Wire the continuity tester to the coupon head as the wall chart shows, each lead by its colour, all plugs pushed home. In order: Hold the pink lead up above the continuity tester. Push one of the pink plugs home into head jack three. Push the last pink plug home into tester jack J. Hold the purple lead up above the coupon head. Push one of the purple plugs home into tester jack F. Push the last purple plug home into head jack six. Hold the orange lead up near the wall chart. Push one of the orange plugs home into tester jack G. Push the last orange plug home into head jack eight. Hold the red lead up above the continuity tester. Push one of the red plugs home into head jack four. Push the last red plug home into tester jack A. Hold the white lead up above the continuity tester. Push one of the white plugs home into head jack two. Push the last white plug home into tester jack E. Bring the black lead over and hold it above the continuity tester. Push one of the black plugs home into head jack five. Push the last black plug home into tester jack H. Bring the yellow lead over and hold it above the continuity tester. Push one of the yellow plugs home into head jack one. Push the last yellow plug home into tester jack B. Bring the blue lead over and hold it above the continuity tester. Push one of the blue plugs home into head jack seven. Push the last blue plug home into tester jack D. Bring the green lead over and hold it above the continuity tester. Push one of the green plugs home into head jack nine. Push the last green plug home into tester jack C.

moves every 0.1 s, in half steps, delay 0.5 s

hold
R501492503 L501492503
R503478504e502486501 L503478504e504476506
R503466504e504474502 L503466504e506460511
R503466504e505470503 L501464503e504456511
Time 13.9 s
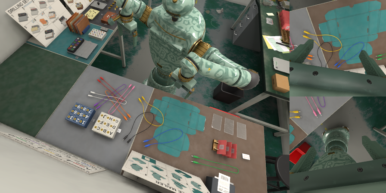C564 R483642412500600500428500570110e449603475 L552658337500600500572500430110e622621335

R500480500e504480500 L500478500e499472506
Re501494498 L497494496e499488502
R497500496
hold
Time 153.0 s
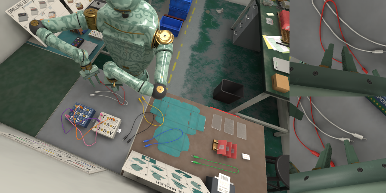C564 R436704368528589463420500440031e356640424 L469707361500600500400500497021e533662337

hold
L502500501
hold
hold
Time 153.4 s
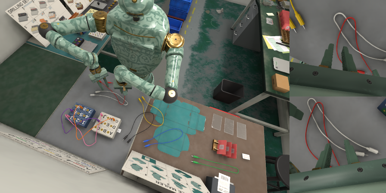C564 R444704364527589463420500440031e366640421 L477707358500600500400500497021e543662333

hold
R496516503500500500469 L499518502500498500492e502502501
R494534504 L499536502500496500500e504508502
R493548506 L499548502500494500500e505520504
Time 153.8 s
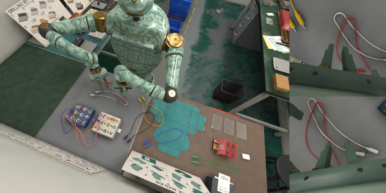C564 R444704365527589463420500440031e366640421 L476707358500600500400500497021e543662333

R493550506498502499500 L500550500500494500500
R496540505 L500542500
R498528504500500500500 L499530502e501508503
R499520502 L499520502e500498500
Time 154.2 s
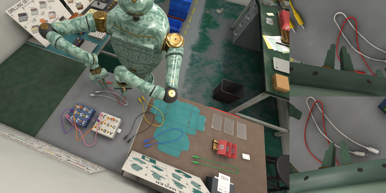C564 R442709365528589463420500440000e366642421 L476712358500600500400500495013e543663334

R500514500 L500514500e500498500
R501508503
L502502501
hold
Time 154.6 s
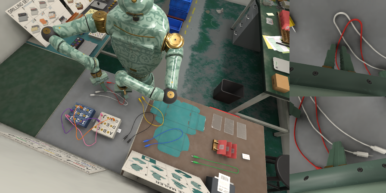C564 R442717366528588462419500441000e366648422 L476720358500600500400500493013e544668335

hold
L502502501500500500488
hold
hold
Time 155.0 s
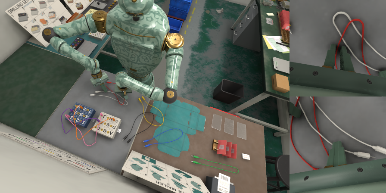C564 R441719366528588462419500441000e366649422 L476722358500600500400500493013e544667335

hold
hold
hold
L502478501
L503454499
